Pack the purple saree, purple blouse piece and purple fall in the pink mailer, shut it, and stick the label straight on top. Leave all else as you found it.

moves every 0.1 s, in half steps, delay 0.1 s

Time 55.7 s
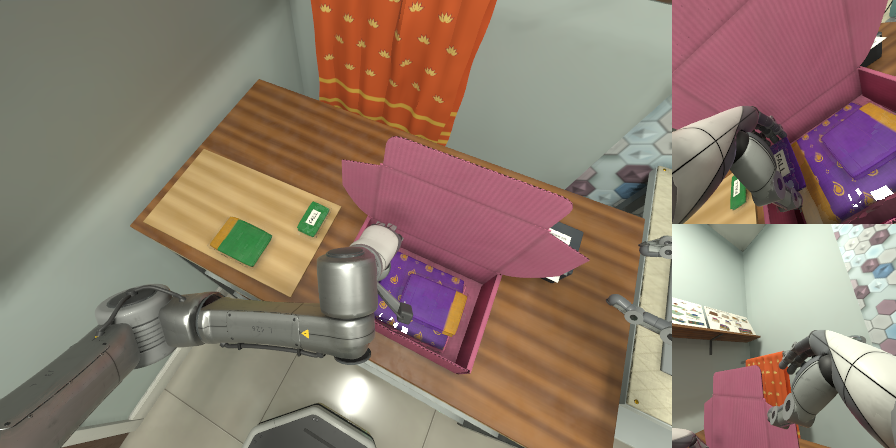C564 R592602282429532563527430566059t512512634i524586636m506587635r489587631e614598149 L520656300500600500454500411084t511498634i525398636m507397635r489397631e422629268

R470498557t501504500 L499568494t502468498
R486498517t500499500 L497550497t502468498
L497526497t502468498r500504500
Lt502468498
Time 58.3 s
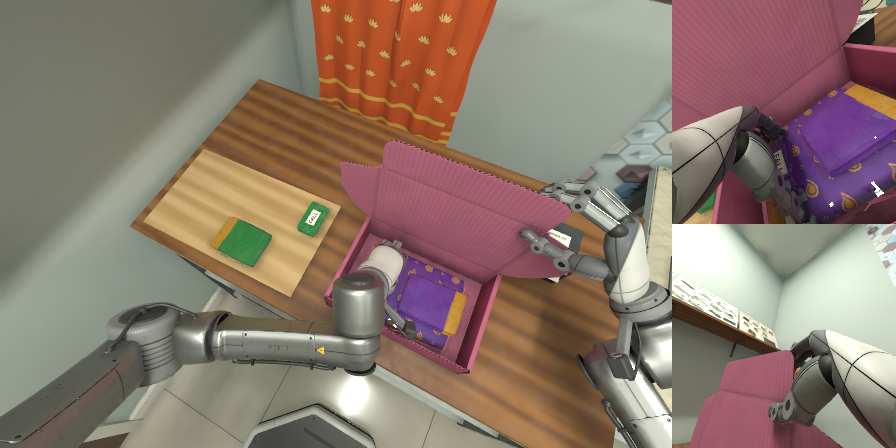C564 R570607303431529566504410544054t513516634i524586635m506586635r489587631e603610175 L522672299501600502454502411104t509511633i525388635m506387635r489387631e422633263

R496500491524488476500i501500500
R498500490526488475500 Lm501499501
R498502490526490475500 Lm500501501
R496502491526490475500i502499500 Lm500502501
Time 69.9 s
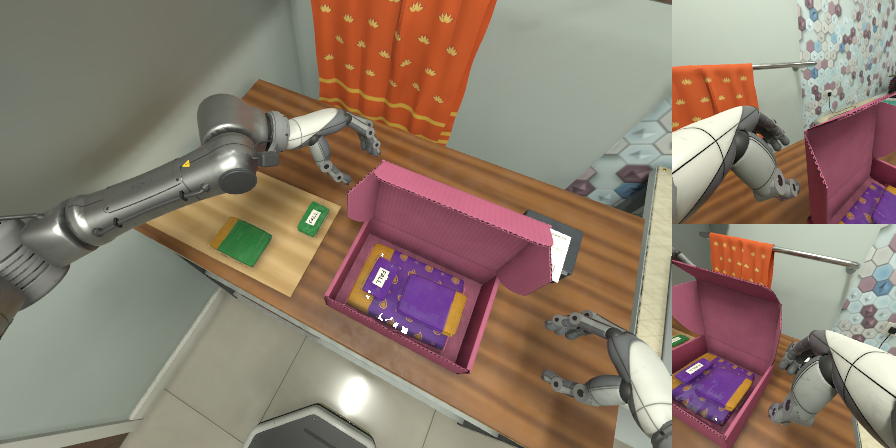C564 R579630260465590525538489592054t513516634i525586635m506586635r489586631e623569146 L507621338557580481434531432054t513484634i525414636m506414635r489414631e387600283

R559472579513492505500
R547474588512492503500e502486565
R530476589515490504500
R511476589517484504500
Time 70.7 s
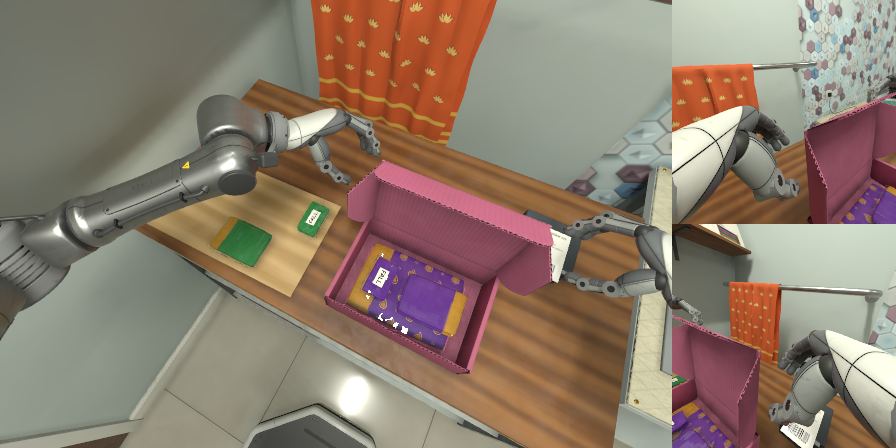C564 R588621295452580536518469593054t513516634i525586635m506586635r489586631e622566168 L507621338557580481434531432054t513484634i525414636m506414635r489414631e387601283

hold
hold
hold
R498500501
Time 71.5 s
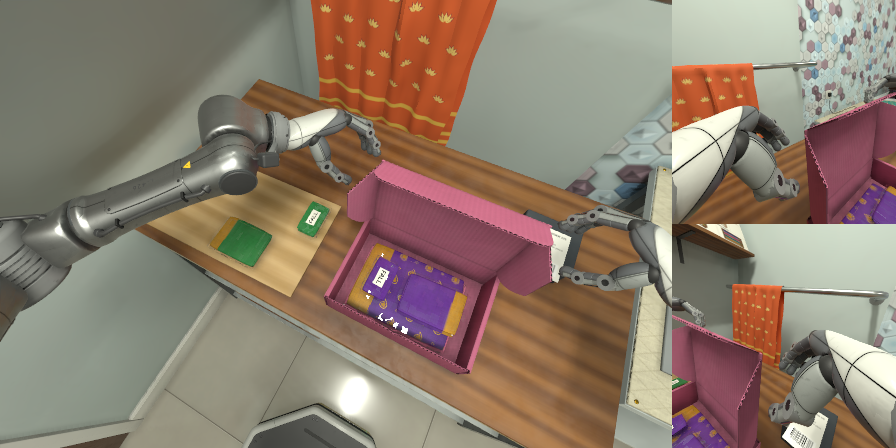C564 R588621296451580536517469593054t513516634i525586635m506586635r489586631e622566171 L507621338557580481434531432054t513484634i525414636m506414635r489414631e387601283

hold
R493498499 L502498495
R464500507 L525498478
R438500512502502499500 L548498459500502500500
R435498500 L541498449
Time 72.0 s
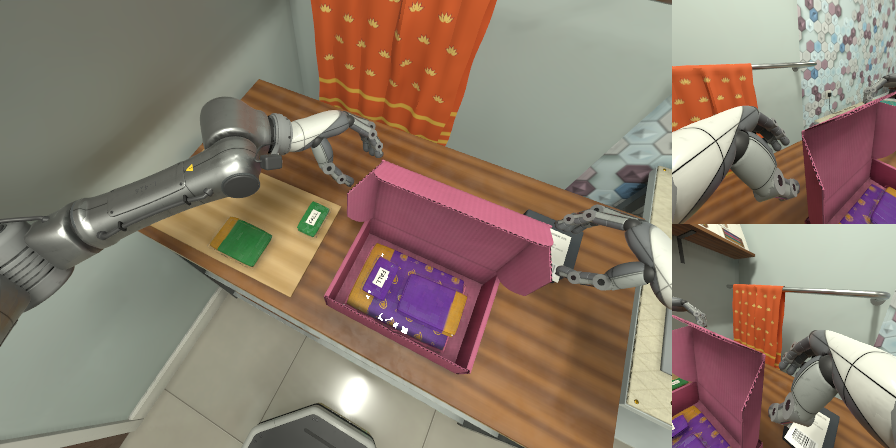C564 R584621297451580536517469593054t513516634i525586635m506586635r489586631e621569171 L509621336557580481434531432054t513484634i525414636m506414635r489414631e389602283

R444500481504500498500 L520498445504500498500
R449504454515500494500 L491504434514500492500
R455510432527500488500t500501500 L470512426526500484500
R460520424533500486500 L463520420531500482500
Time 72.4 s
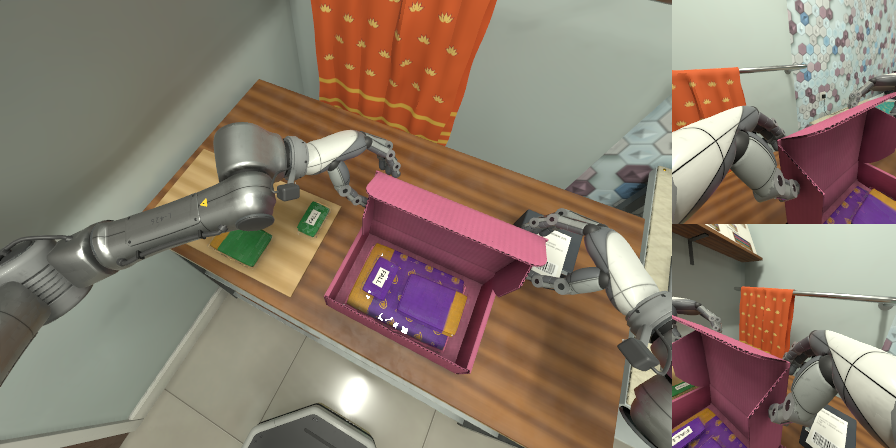C564 R572622294454579540517464592054t513515634i525586635m506586635r489586631e619583167 L514622325559579485434536434054t513485634i525414636m506414635r489414631e389610278

R462530427533500486500 L463530425531502482500t500499500
R462540434532500484500 L466540432530502483500
R464548437532498484500t500501500i500498500 L467548436530500485500i500501500
R468556442533500486500 L468556437532500484500
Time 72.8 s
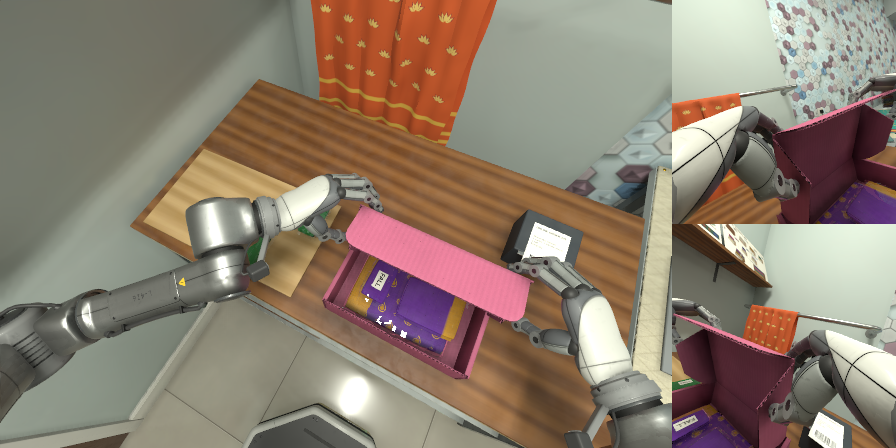C564 R565627279464573558511441580054t513516634i525587635m506586635r489586631e607611146 L506627310569573503440559445054t513484634i525413636m506414635r489414631e380626257

R470562446531500486500 L471562443531500482500i500502500
R471568449530500485500 L473568448530500483500
R477568458529500485500 L479568457529500485500i500503500
R485546476518500492500 L487544475518502490500
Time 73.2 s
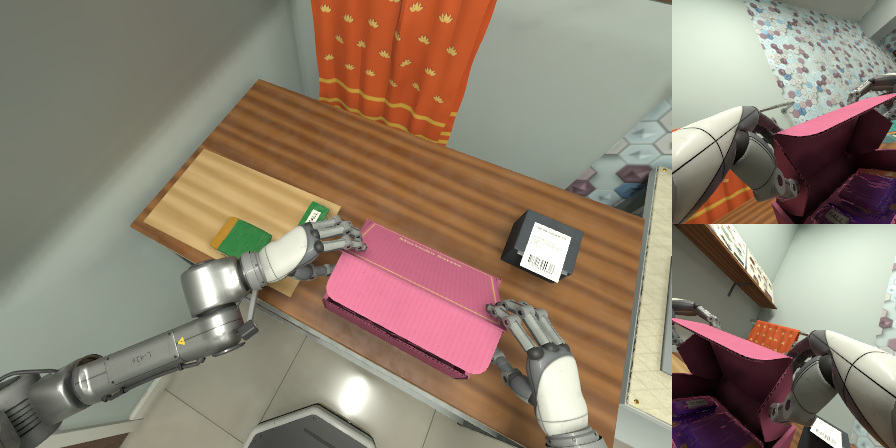C564 R559639267472561574503423564054t513516634i525586635m506586635r489586631e580635129 L500639298577561519449577462054t513484634i525413636m506414635r489414631e376636233

Ri501498500 L496518491t500499499
Li500503499
Ri500498500
L493496499500498500500t500498500
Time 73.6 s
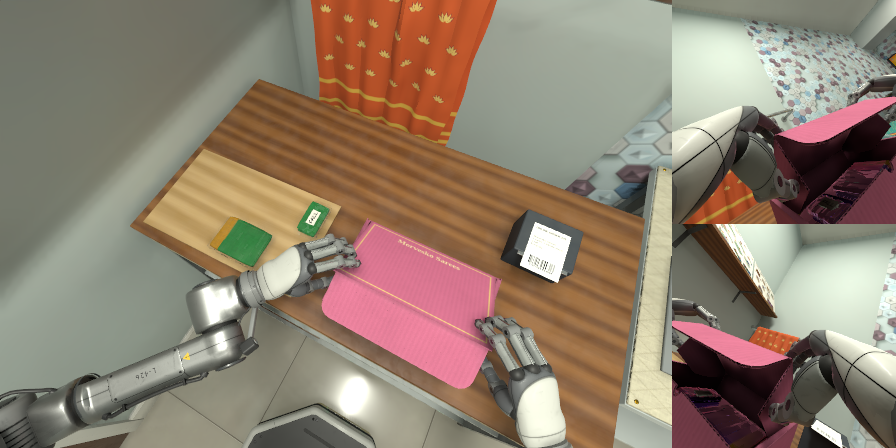C564 R557645265474556579500418558054t513516634i526586635m506586635r489586631e568641126 L499645296580556523452582468054t513485634i525414635m506414635r489414631e375637229

L468480507498494505500
L447464513498490510500
L456456504497484514500i500500501
L477458493497478519500t500501501i500498501
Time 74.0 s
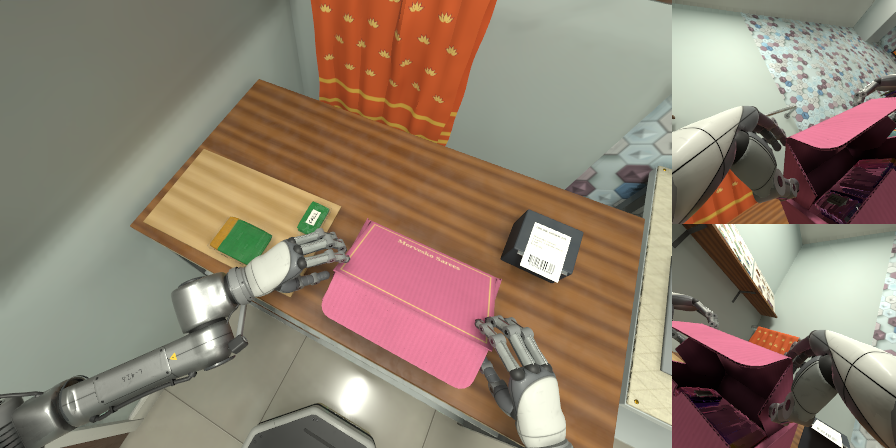C564 R557645265474556579500418558054t513516634i525586635m506586635r489586631e569641126 L493641297577559526451580465051t513483634i525416635m506414635r489414631e371635227

L490458487497472523500
L493460484497472523500t500501500
Rt500501501 L495460483499472522500
L500462480499472522500
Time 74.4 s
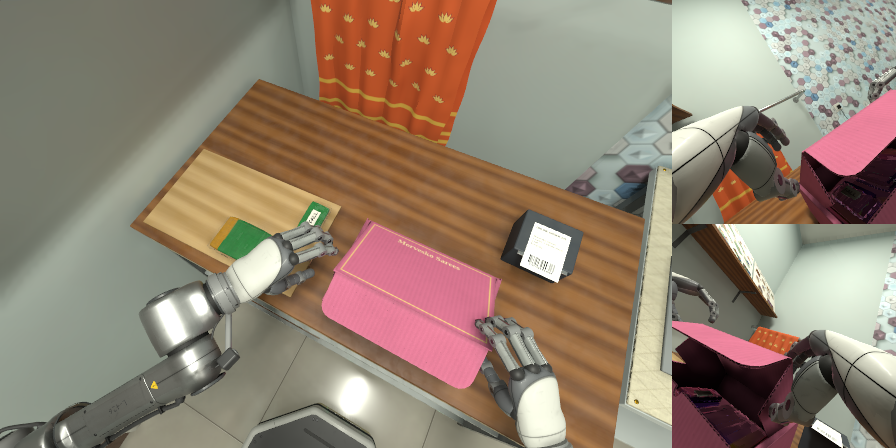C564 R557645265474556579500418558054t513516634i525586635m506586635r489586631e569641126 L488633296561571537446570453053t513484634i525414636m506414635r489414631e378642216

Ri500498500 L526468469497478519500
R499500498t500501500 L556478458499484513500
L578488453501490506500
L587494449e575514502
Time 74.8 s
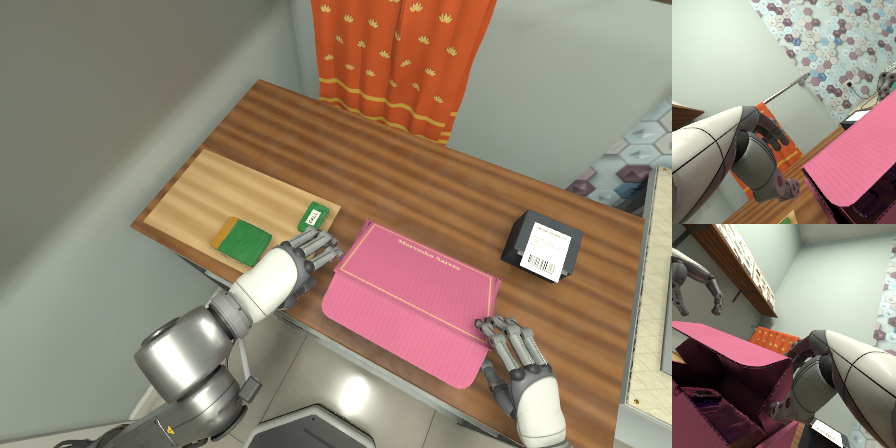C564 R557645265474556579500418558053t513516635i525586635m506586635r489586631e569641126 L493627290543578544446562443053t513484634i525414636m506414635r489414631e398650211

Rt500500499 L589498448e543502538
L586502452500502500500e534498553
L580506454e532496558
R504494498i499497500 L570512456e527494556
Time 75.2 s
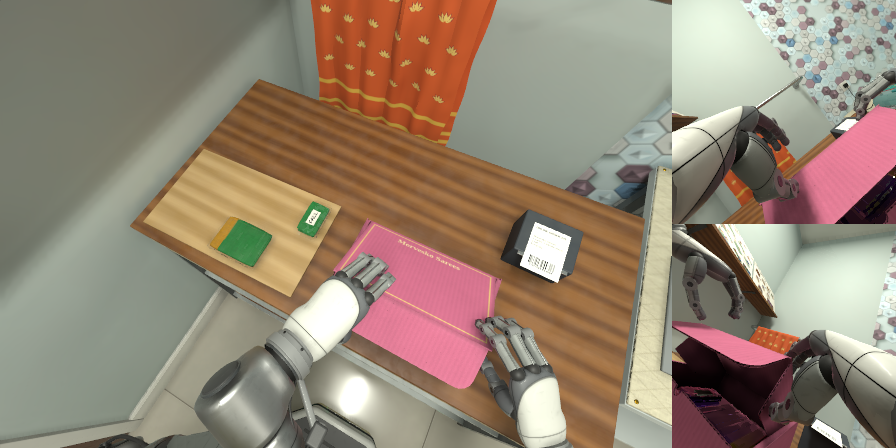C564 R557645265474556579500418558053t513516634i525586636m506586635r489586631e569641126 L513627279542579546447562442053t513484634i525414636m506414635r489414631e411652215

R530466493496500502500 L550520460e517496530
R556440493491500504500 L530524469e507498512
R557444510482502510500i500499500 L516516482e501498508
R543462534474502516500i500502500
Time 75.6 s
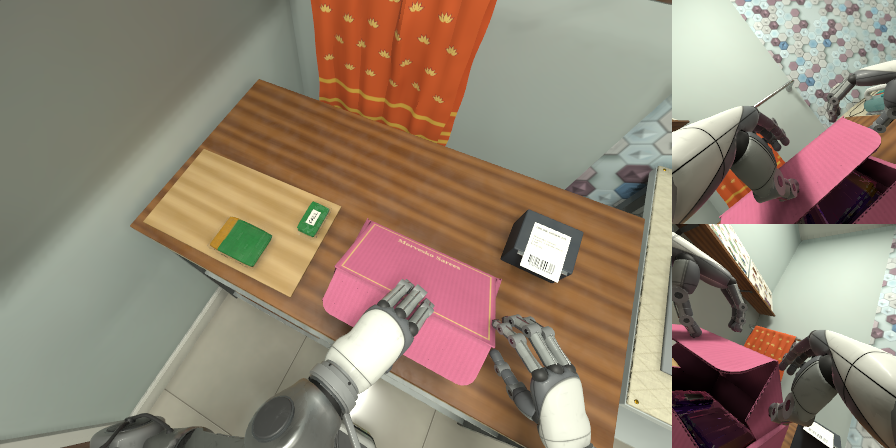C564 R564639264473558577501420561052t513516634i524583636m506586635r489586631e579635125 L525631271542579546446562442053t513484634i525414636m506414635r489414631e416651222

R531472545469502520500
R527478547469504520500
R526480545469504518500
R526478543469504518500 L497498497
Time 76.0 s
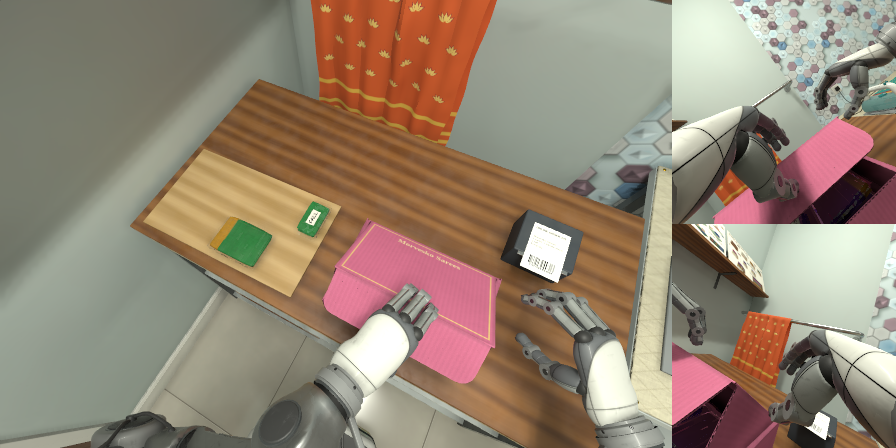C564 R572633272465569564513436576053t513516634i524585636m506586635r489586631e601617136 L526631270542579545446562443053t513484634i525414636m506414635r489414631e416651222

R523480547469504518500e570388576 Lt500501501
R519486548468504516500e558388582
R512492552468504516500e542398586
R501500556467506514500
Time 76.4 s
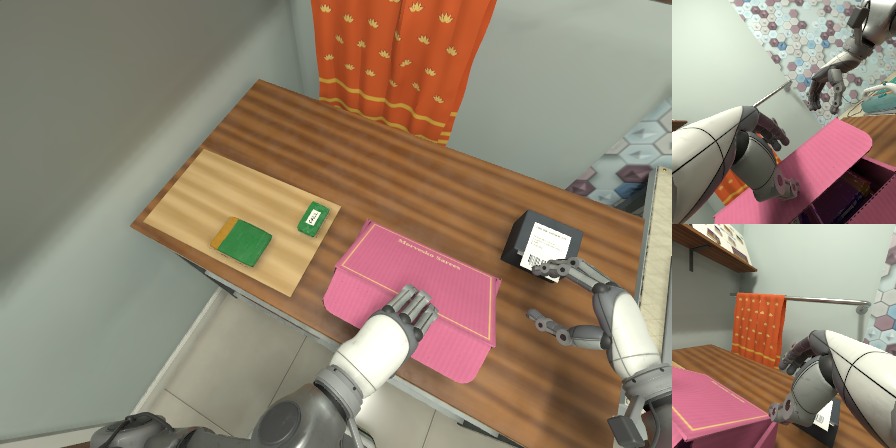C564 R577630282456576548523459588053t513516634i524585636m506586635r489586631e616595152 L525631270542579545446562443053t513484634i525414636m506414635r489414631e415651222

R484512564465508511500 Lt500501500
R468526571465510509500
R458534573466510506500
R454538575466510506500
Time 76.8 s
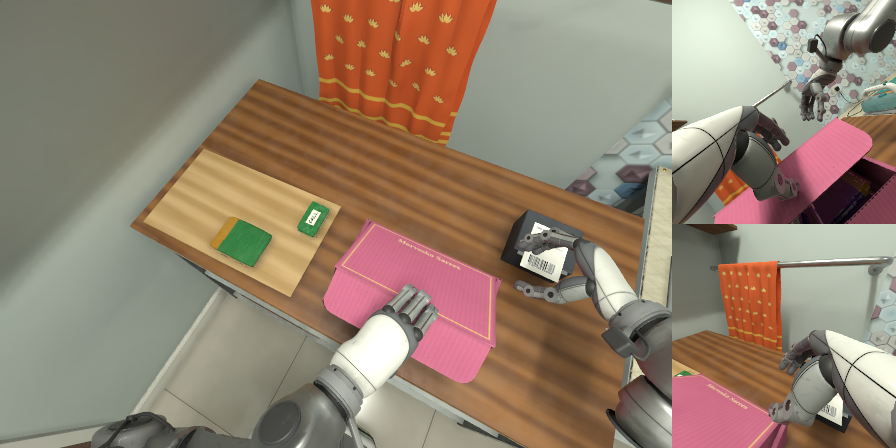C564 R575634296449581530532485594053t513516634i524585636m506586635r489586631e618579174 L525631270542579545446562443053t513484635i525414636m506414635r489414631e416651222

R452538575466510506500 Lt500501499
R452540575466510506500
R454540575466510506500
R454542575466510506500 Lt500501500
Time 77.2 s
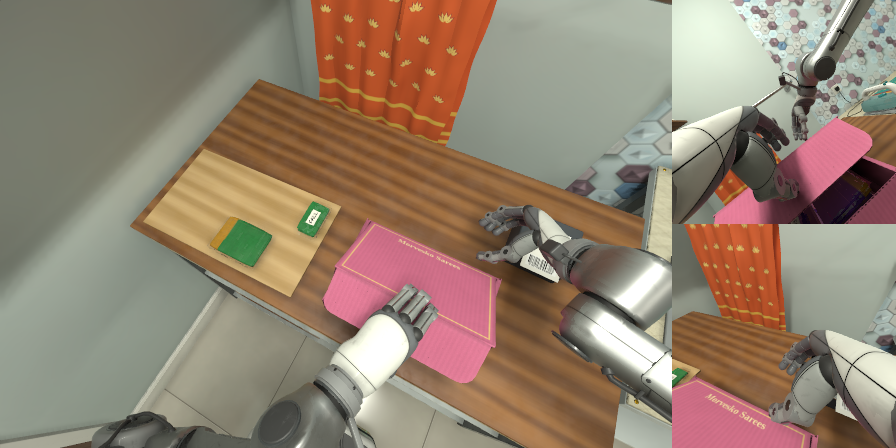C564 R565644312445583512538512591053t513516634i524585636m506586635r489586631e609571201 L525631270542579545446562443053t513484634i525414636m506414635r489414631e416651222

R455554568469510505500
R458570553475508502500
R466586526485506500500e417556554
R476592500e443560525
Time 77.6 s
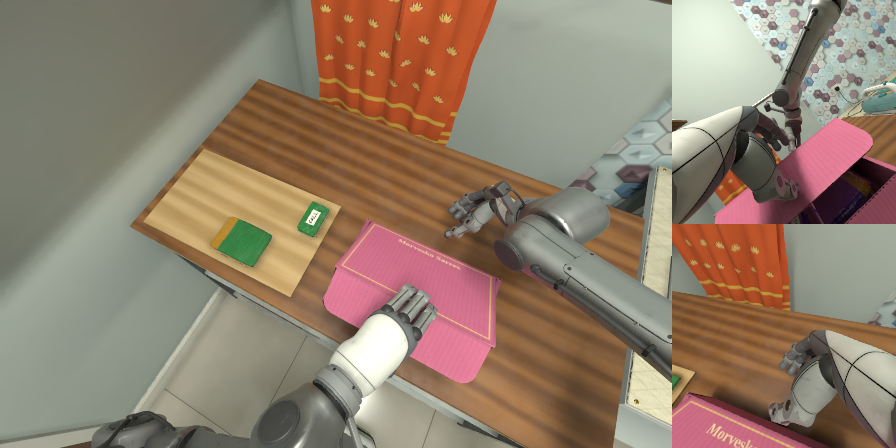C564 R556656326440580496542536583053t513516634i524585636m506586635r489586631e589573224 L525631270542579545446562443054t513484634i525414636m506414635r489414631e416651222

R490560491e471542508
hold
R500504496
R500500496500500500500
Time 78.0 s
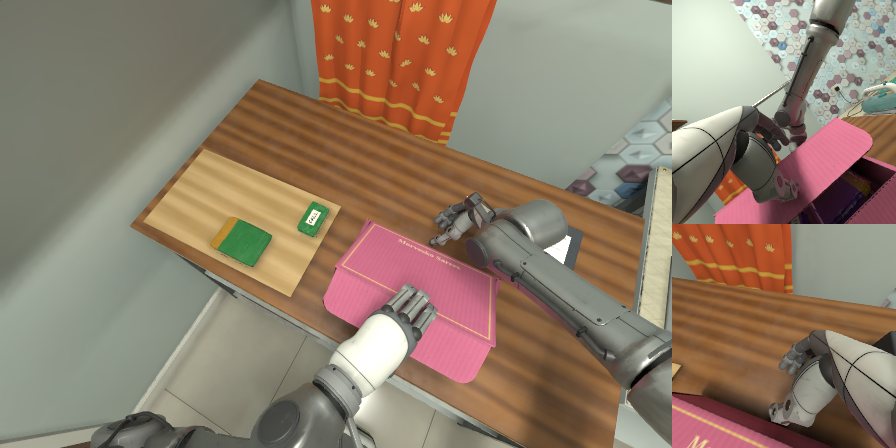C564 R553669327441580495543537582053t513516634i524585636m506586635r489586631e582581227 L525631270542579545446562443054t513485634i525414636m506414635r489414631e415651222

R498500496
Lt500500501
R496498495 L500500500
R493496488 L503510507
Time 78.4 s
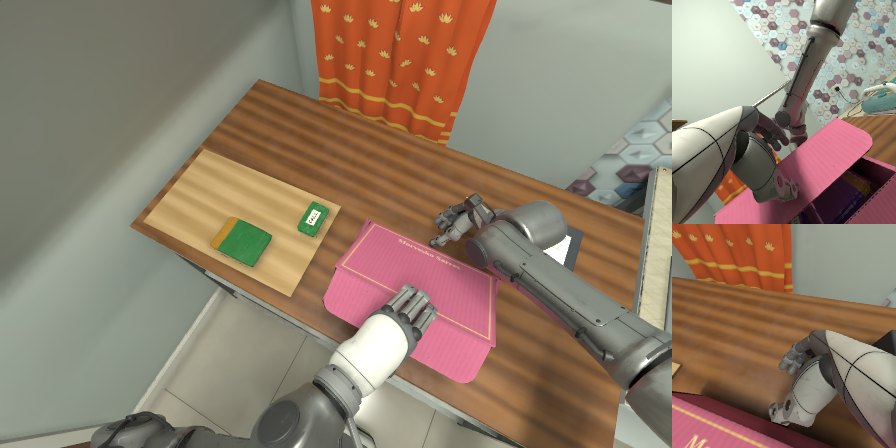C564 R553669326440580495543538582053t513516634i524585636m506586635r489586631e582581227 L525631270542579545446562443054t513485634i525414636m506414635r489414631e415651222

R489498481 L506520513
R491498484 L506524513t500499500
L506526513
R498498496 L506526513
